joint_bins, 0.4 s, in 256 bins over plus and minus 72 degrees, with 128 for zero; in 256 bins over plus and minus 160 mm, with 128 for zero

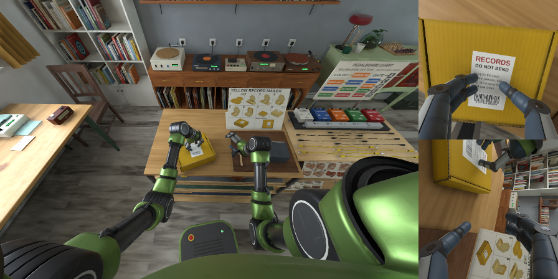R joints 12 -5 123 14 -100 -34, 550 -214 162, 79 40 -47, 42 21 88, 60, tips 0 -39 146, 12 38 147, -12 38 146. L joints -19 22 86 30 -82 122, 601 -4 86, 9 5 -99, 21 -98 -3, 36, tips 0 27 146, 12 -26 147, -12 -26 146. Torso joints 697. Base. Head -10 54. Camera 107 -14 833, 58 -10 -81, -17 -99 0

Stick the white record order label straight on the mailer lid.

128 128 128 128 128 128 121 128 128 128 128 128 128 128 128 128 125 122 136 127 128 131 73 128 128 128 128 128 128 128 127 128 128 128 128 128 128 128
